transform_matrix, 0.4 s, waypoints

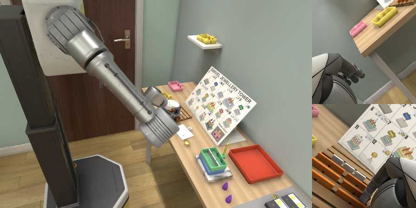R 521 -106 833, 14 1 -99, 98 11 14, 3, tips 16 36 134, 17 64 135, 7 47 80, -11 43 71. L 246 310 833, 13 5 -99, -99 5 -13, 104, tips 9 10 133, 25 -112 135, 7 -113 135, -11 -113 131. Base. Camera 101 -895 1550, 31 75 -58, 94 -33 6
right matrix: -0.113 0.984 0.139 0.521 0.994 0.112 0.012 -0.106 -0.004 0.139 -0.990 0.833; gripper: 0.003; thumb: 0.016 0.036 0.134; index: 0.017 0.064 0.135; middle: 0.007 0.047 0.080; ring: -0.011 0.043 0.071
left matrix: -0.043 -0.991 0.130 0.246 -0.998 0.050 0.049 0.310 -0.056 -0.128 -0.990 0.833; gripper: 0.104; thumb: 0.009 0.010 0.133; index: 0.025 -0.112 0.135; middle: 0.007 -0.113 0.135; ring: -0.011 -0.113 0.131
base: 0.000 0.000 0.000

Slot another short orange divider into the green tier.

right matrix: -0.113 0.983 0.142 0.522 0.994 0.112 0.013 -0.106 -0.003 0.142 -0.990 0.833; gripper: 0.000; thumb: 0.016 0.039 0.134; index: 0.017 0.060 0.135; middle: 0.007 0.048 0.080
left matrix: -0.043 -0.991 0.130 0.246 -0.998 0.050 0.049 0.310 -0.055 -0.128 -0.990 0.833
